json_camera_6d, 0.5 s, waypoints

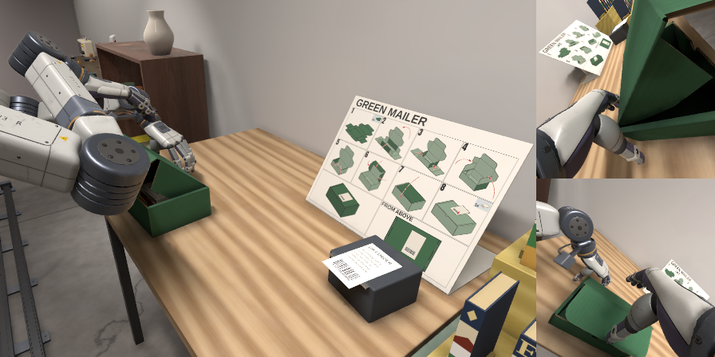R -333 -122 859, 17 82 55, 73 -48 49, 96, tips 15 -12 123, 21 106 124, 3 106 125, -13 107 122, -28 103 103. L -281 -25 1060, 8 91 40, -86 -14 50, 96, tips 15 11 123, 21 -104 125, 4 -104 125, -13 -104 122, -28 -103 103. Base. Camera 1293, 0 -90 -44
{"right": {"position": [-0.333, -0.122, 0.859], "rotation": [-0.665, -0.323, 0.673, 0.728, -0.481, 0.489], "gripper": 0.096, "thumb": [0.015, -0.012, 0.123], "index": [0.021, 0.106, 0.124], "middle": [0.003, 0.106, 0.125], "ring": [-0.013, 0.107, 0.122], "little": [-0.028, 0.103, 0.103]}, "left": {"position": [-0.281, -0.025, 1.060], "rotation": [-0.510, 0.380, -0.772, -0.857, -0.143, 0.496], "gripper": 0.096, "thumb": [0.015, 0.011, 0.123], "index": [0.021, -0.104, 0.125], "middle": [0.004, -0.104, 0.125], "ring": [-0.013, -0.104, 0.122], "little": [-0.028, -0.103, 0.103]}, "base": [0.000, 0.000, 0.000]}

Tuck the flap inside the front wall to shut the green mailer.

{"right": {"position": [-0.327, -0.126, 0.863], "rotation": [-0.665, -0.323, 0.673, 0.728, -0.482, 0.488], "gripper": 0.096, "thumb": [0.015, -0.012, 0.123], "index": [0.020, 0.105, 0.125], "middle": [0.004, 0.105, 0.125], "ring": [-0.013, 0.107, 0.122], "little": [-0.028, 0.104, 0.102]}, "left": {"position": [-0.281, -0.025, 1.060], "rotation": [-0.510, 0.380, -0.772, -0.857, -0.142, 0.496], "gripper": 0.096, "thumb": [0.015, 0.011, 0.124], "index": [0.021, -0.104, 0.125], "middle": [0.003, -0.104, 0.126], "ring": [-0.013, -0.104, 0.122], "little": [-0.028, -0.103, 0.104]}, "base": [0.000, 0.000, 0.000]}
